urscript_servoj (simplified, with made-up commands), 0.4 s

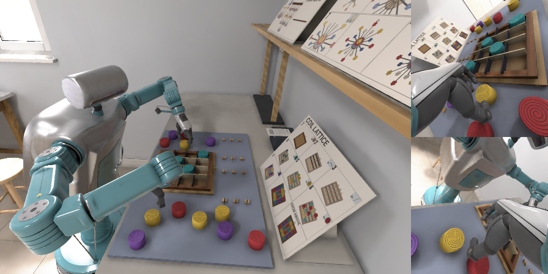R joints 128 61 -91 98 137 -95 -80, 485 -261 71, 0 1 -100, -55 83 1, 33, tips 15 14 109, 15 80 110, 6 44 74. L joints 127 56 -89 130 84 -64 36, 506 132 50, 0 0 -100, -73 68 0, 32, tips 15 -14 109, 15 -80 110, 6 -44 74. Torso joints 72. Base. Camera 690 -771 616, -8 86 -51, 100 10 1
right: servoj([2.2261, 1.0591, -1.5908, 1.7175, 2.3837, -1.6594, -1.3941])
right: rq_move(167)
right: set_thumb([0.015, 0.014, 0.109])
right: set_index([0.015, 0.080, 0.110])
right: set_middle([0.006, 0.044, 0.074])
left: servoj([2.2186, 0.9808, -1.5476, 2.2776, 1.4714, -1.1139, 0.6250])
left: rq_move(169)
left: set_thumb([0.015, -0.014, 0.109])
left: set_index([0.015, -0.080, 0.110])
left: set_middle([0.006, -0.044, 0.074])
set_torso([0.072])
set_base([0.000, 0.000, 0.0000])

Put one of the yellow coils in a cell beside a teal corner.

right: servoj([2.1696, 1.1277, -1.5854, 1.6740, 2.3351, -1.7506, -1.5413])
right: rq_move(166)
left: servoj([2.2190, 0.9807, -1.5476, 2.2779, 1.4714, -1.1149, 0.6254])
left: rq_move(168)
